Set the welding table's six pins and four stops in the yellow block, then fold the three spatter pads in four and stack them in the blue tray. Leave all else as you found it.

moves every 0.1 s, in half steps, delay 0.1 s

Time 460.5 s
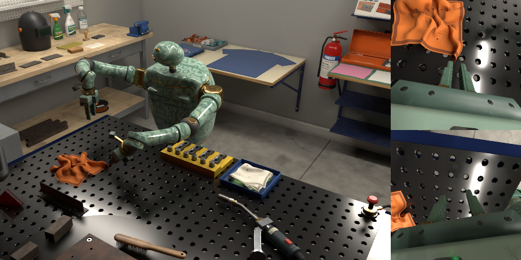C528 R368730718500600500524500597044e349685788 L409747634443573538556500583015e494714661

L498502504
L494506506
L493510509
L492512510
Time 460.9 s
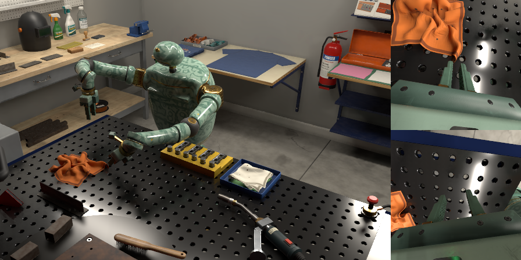C528 R368730718500600500524500597044e349685788 L408747635443573538556500583015e494714661

L493512509
L492512510
L492512510
L489512509
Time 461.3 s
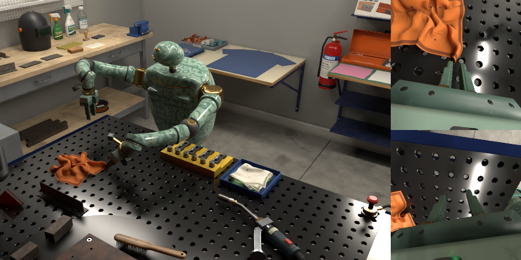C528 R368730718500600500524500597044e349685788 L406750637443573538556500583015e493716661

L489512509
L491512508
L492510507
L494506506
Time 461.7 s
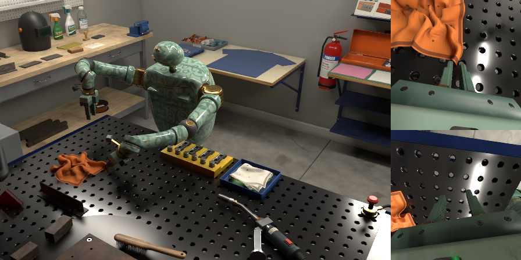C528 R368730718500600500524500597044e349685788 L404753638443573538556500583015e491717662

L496504505
hold
L500500500
hold
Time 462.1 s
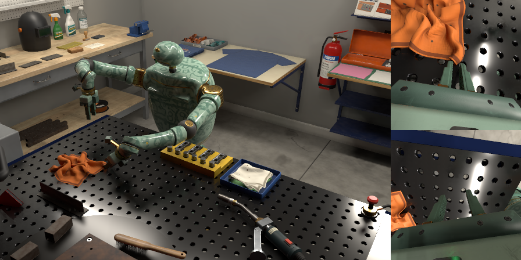C528 R368730718500600500524500597044e349685788 L403755639443573538556500583015e491718663

hold
L501498502500500500509
hold
hold
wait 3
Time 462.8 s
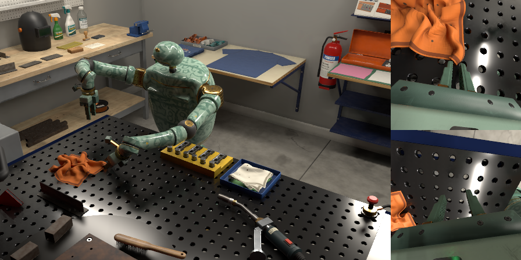C528 R368730718500600500524500597044e349685788 L403755639443573538556500583023e491718663

L500498500500500500508
L498496497
L497496495
hold
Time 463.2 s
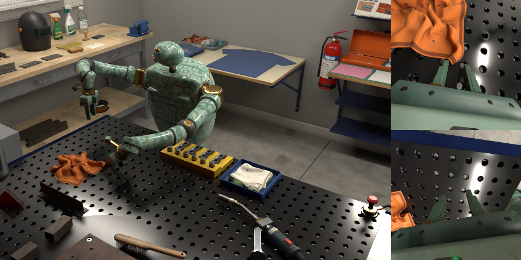C528 R368730718500600500524500597044e349685788 L402755638443573538556499583032e490718663

L500498500
hold
hold
L498498501
L495498503
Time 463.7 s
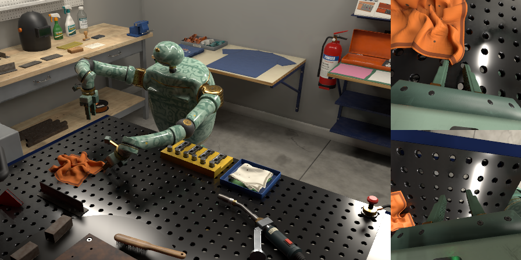C528 R368730718500600500524500597044e349685788 L402755638443573538556500583032e489717663

L492498507
L491498508
L489498509498502501500
L491498508
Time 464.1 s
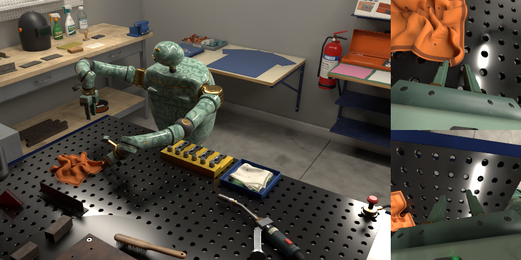C528 R368730718500600500524500597044e349685788 L400754639444573538556500583032e487717664

L492500507
L496500505
L497498502
hold
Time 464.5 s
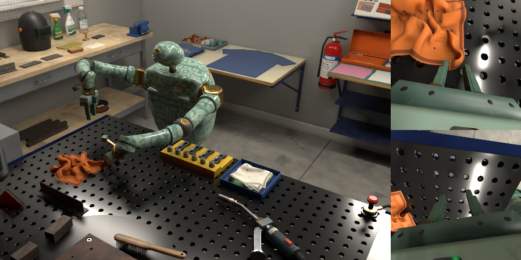C528 R368730718500600500524500597044e349685788 L399755640444573538556500583032e486717665

hold
hold
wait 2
L501500502500500500468
hold
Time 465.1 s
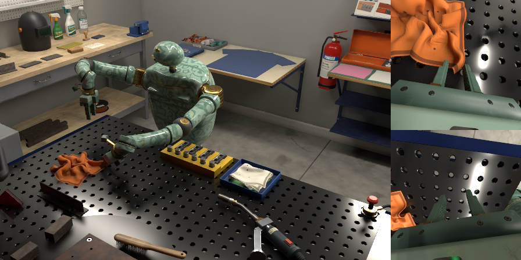C528 R368730718500600500524500597044e349685788 L398754640444573538556500583032e485716665

hold
hold
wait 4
R502498499499500498492 L501490502497500499500
R502498499498500497500 L502480503
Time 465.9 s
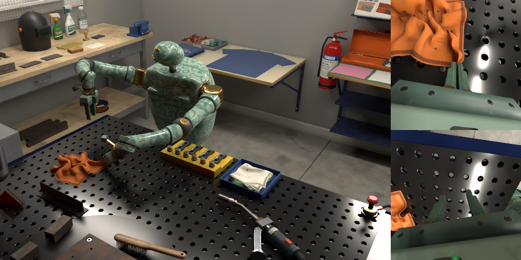C528 R368730718500600500524500597044e349685788 L398755640444573538556500583002e485717665

R503498498497502495500 L503470505495498499500
R504498495496504493500 L503462505492498498500
R503496493497504490500 L503454505490500499500e516472488
R503496493497504490500 L503452505490500499500
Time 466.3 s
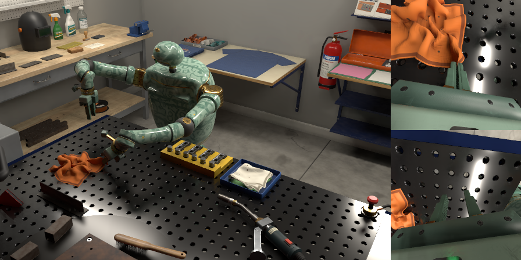C528 R368730717504600498526501597036e349687788 L399749641444575534555503583002e488715663

R504496495495504491500 L504450507489500497500
R506496494494504490500 L502450508489500497500
R505496492496506489500 L504450507489500497500
R505498492497506490500 L503450505489500497500
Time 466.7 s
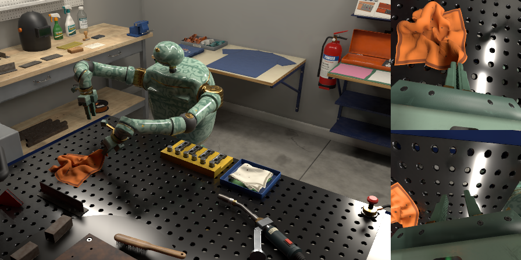C528 R369729716511599495529502596036e348688789 L399739642445579528555509583002e491708662

R505496492495504491500 L503450505489498497500
R504496495495504491500 L502450508489498497500
R504496495496504489500 L504450507489500497500
R505496492496504489500 L504450507490500499500
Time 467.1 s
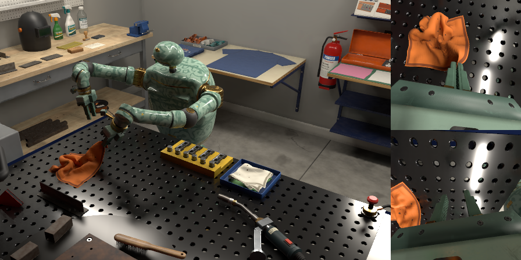C528 R370729714518598491532503595036e348690789 L399728643447582521555514583002e492702661

R505496492495504491500 L502450508490500499500
R505496492495504491500 L505450509489498497500
R505496492496506489500 L507450512489498497500
R504496495496506489500 L510452513489498497500e509462504
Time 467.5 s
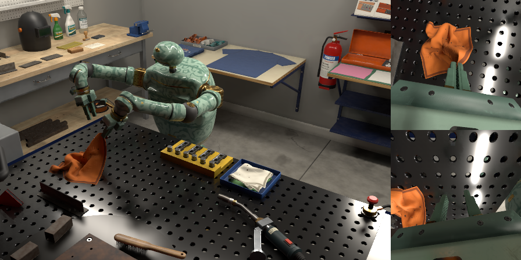C528 R371728712525596487535503593036e347692790 L400718644448584514554520582002e492695662

R503496493495504491500 L510452513490498499500
R505496492495504491500 L511452514490498499500
R505498492497504490500 L512454516489498497500
R503496493496504489500 L514454515489498497500
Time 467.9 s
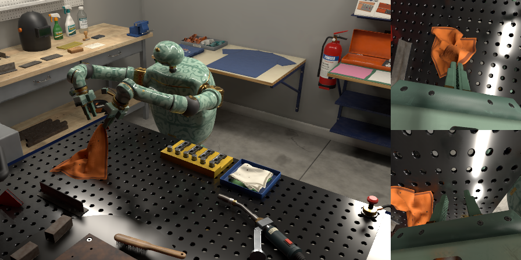C528 R372727711531593483539504592036e347694790 L402707647449586507553525581002e494688663

R504494495494506490500 L515452517490498499500
R506496494495506491500 L515452517490496499500
R505496492497504490500 L513454518490496499500
R505496492496504489500 L512454516489498497500
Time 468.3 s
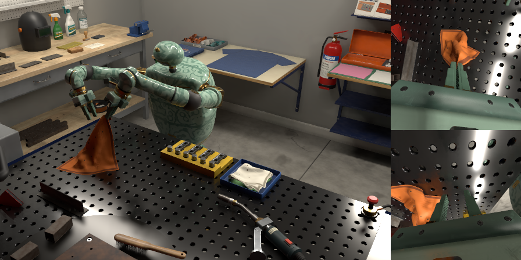C528 R372727709537590479543503590036e346696791 L405698650450587499552531580002e496681664

R505496492494504490500 L512454516489498497500
R503496493495504491500 L513452518490498499500
R503494493495504491500 L515452517488496500500
R505494492496506489500 L514454515487496498500
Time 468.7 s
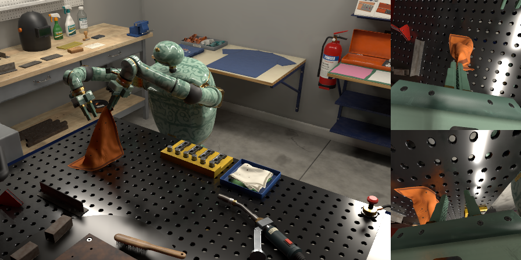C528 R373726707543586475546503589036e346698791 L407688653451587492551536578002e497674667

R505496492496506489500 L515454517489498497500
R503496493495504491500 L513454518490498499500
R504494495495504491500 L514452515490496499500
R503494493496504489500 L515452517489496497500
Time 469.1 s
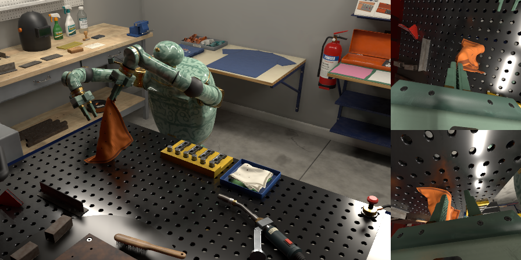C528 R374725706549582470549502587036e346700792 L410678657453587483550542576002e498667670

R503496493496504489500 L513452518489498497500
R505496492495504491500 L512454516490498499500
R505494492495506491500 L514454515490498499500
R505494492497506490500 L515454517487496498500
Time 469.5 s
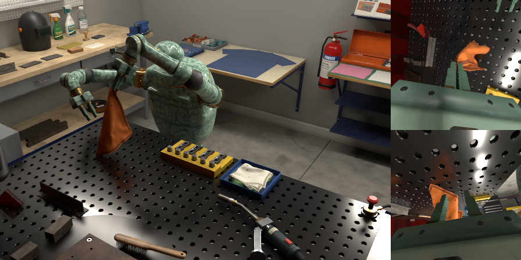C528 R374725704554577466552502586036e346702793 L413668660455586476549547574002e498661675

R503496493497504490500 L512456516488496500500
R501496495495504491500 L510462513490498499500
R502498496496502493500 L509470511
R503498498498502497500 L507478508496498500500
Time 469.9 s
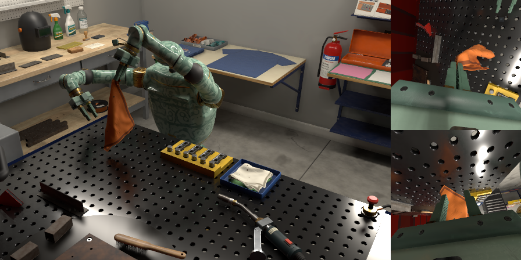C528 R375724702558572462555500584036e346704793 L415659663456584468548552571002e498655680

R502496499499502498500 L505488504
hold
L501498502
hold
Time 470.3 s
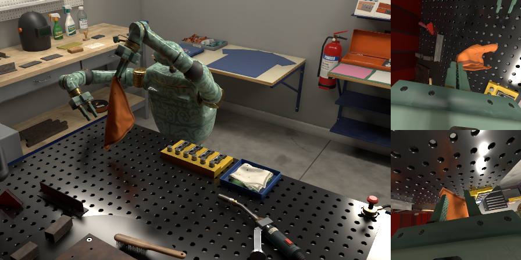C528 R375723702559571461556500583036e346704794 L416656664456583466547553571002e498653681

hold
hold
hold
hold
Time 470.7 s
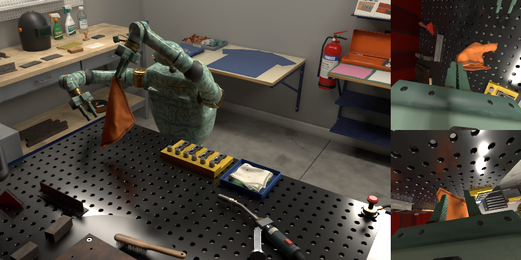C528 R375723702559571461556500583036e346704794 L416656664456583466547553571002e498653681

hold
hold
hold
hold
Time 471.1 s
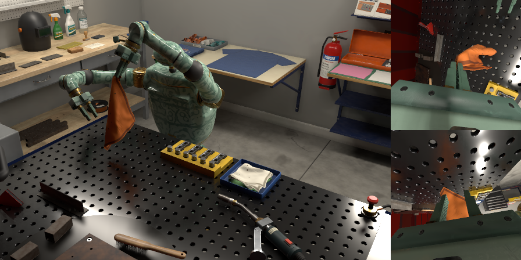C528 R375723702559571461556500583036e346704794 L416656664456583466547553571002e498653681

hold
hold
hold
hold
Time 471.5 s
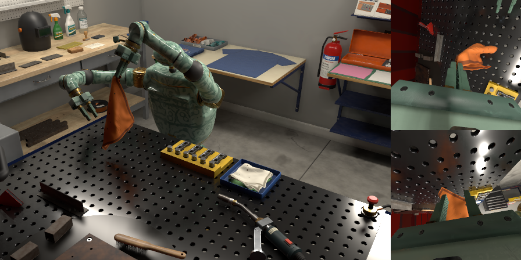C528 R375723702559571461556500583036e346704794 L416656664456583466547553571002e498653681

hold
hold
hold
hold
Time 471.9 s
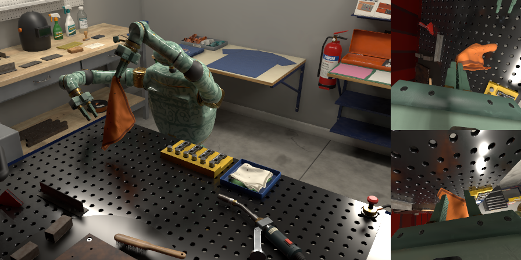C528 R375723702559571461556500583036e346704794 L416656664456583466547553571002e498653681

hold
hold
hold
hold
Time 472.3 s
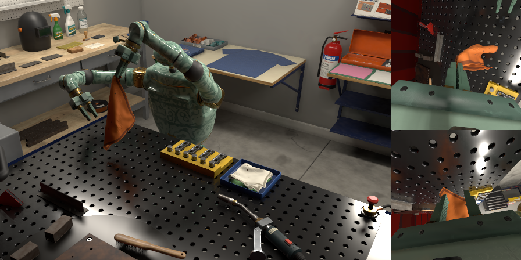C528 R375723702559571461556500583036e346704794 L416656664456583466547553571002e498653681

hold
hold
hold
hold
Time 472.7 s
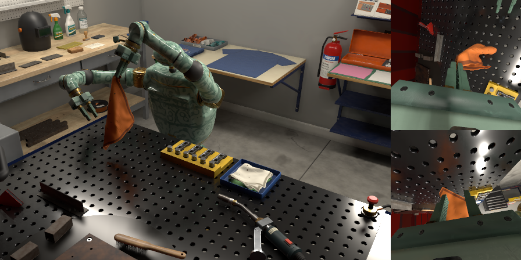C528 R375723702559571461556500583036e346704794 L416656664456583466547553571002e498653681

hold
hold
hold
hold
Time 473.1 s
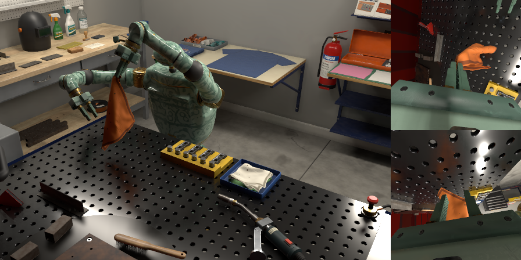C528 R375723702559571461556500583036e346704794 L416656664456583466547553571002e498653681

hold
hold
hold
hold
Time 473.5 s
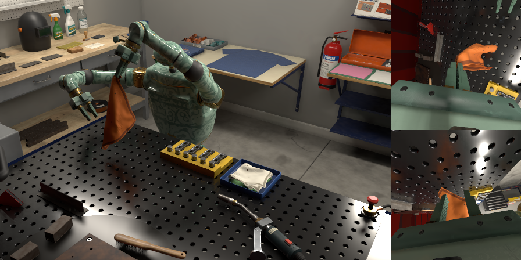C528 R375723702559571461556500583036e346704794 L416656664456583466547553571002e498653681

hold
hold
hold
hold
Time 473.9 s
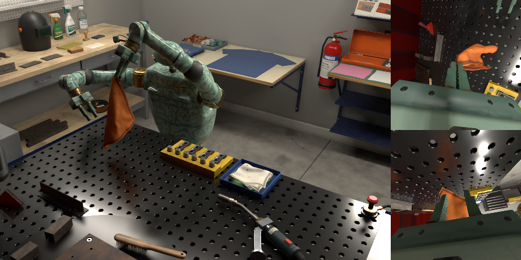C528 R375723702559571461556500583036e346704794 L416656664456583466547553571002e498653681

hold
hold
hold
hold
R509496499499504498500 L504498500499496498500
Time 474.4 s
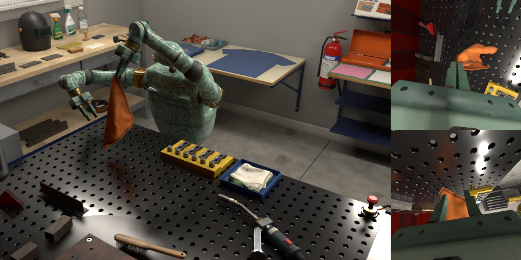C528 R375723702559571461556500583036e346704794 L416656664456583466547553571002e498653681

R518494499497508499500 L505500497499492498500
R527490498497514499500 L508500498500488500500
R534488498497518499500 L510500497499484503500
R540486497496522500500 L510500494498480501500
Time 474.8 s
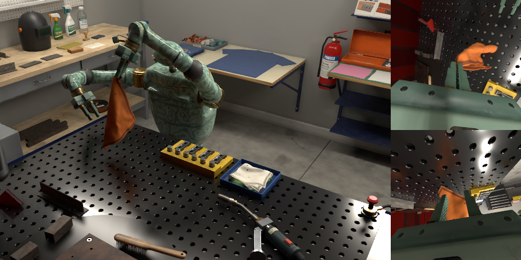C528 R378722701557570456561501580036e345705795 L417656663459584464544553573002e498653682

R543486498495526499500 L510502494500476500500
R545484497495526499500 L511502496500476500500
R545484497495526499500 L513500495500476500500
R546482496495526499500 L514500492500476500500
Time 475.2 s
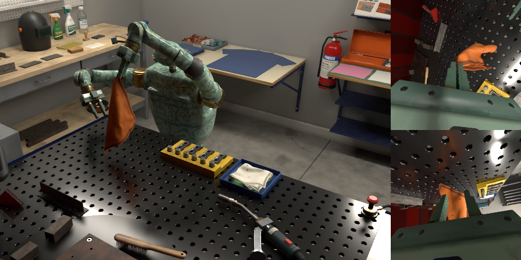C528 R387720701548568445574503567036e345705798 L419657662465583458531553579002e499651684

R545482497496526498500 L512502493500476500500
R543484498496524498500 L513502495500478500500e494498506
R545484497495524499500e499482491 L513502495500476500500
R545484497495526499500 L513502495500476500500
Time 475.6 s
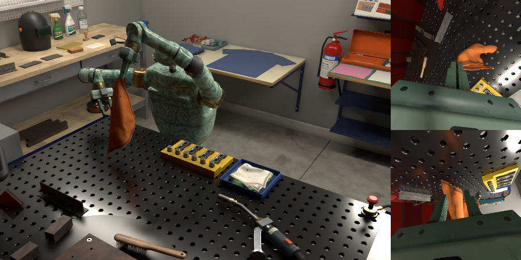C528 R396717700537566435585504552036e345703798 L421657660473583452517553583002e498649686

R545484497495526499500 L513500495500476500500
R544484495496526498500 L513500495500476500500
R543484491495526496500 L511502496500478500500
R548484483493526497500 L513502495500478500500
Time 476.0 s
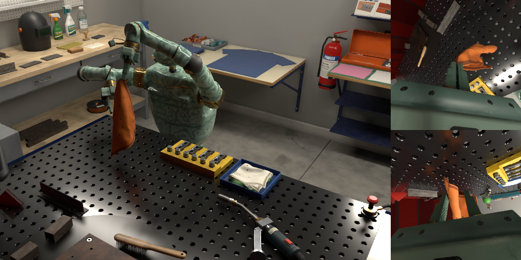C528 R405714698524564427594505534036e346698792 L424658659482584448502553585002e497648689

R553482480495526499500 L514502496500476500500
R557482475495526499500 L513502495500476500500
R555482472495524499500 L513502495500478500500
R550484470497522499500 L512500497500478500500
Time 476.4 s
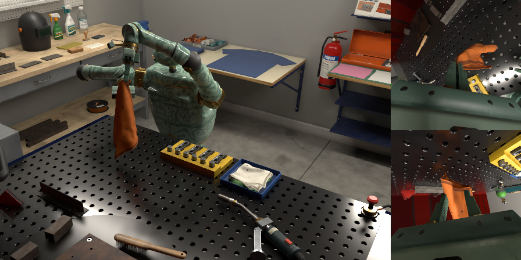C528 R416710694510560421599504515036e351691776 L427659657491584446488553584002e495646692

R545486473497520499500 L512500497498480501500
R535490481497516499500 L508500498498486501500
R525492487497512499500e533466469 L506500499500490500500
R513494495e519482484
